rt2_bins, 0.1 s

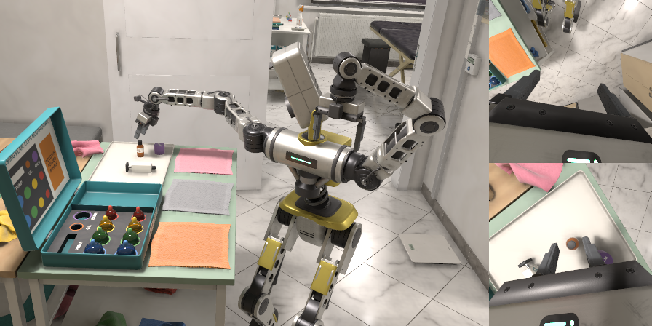R 49 -824 113, 11 -41 -91, -97 -25 -1, 46. L 287 184 441, 0 0 -100, 0 100 0, 110. Base. Camera 1463 654 955, -76 -49 -43, -56 82 5

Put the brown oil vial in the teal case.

0 128 128 123 128 128 128 149 128 128 128 128 128 128 0 128 128 128
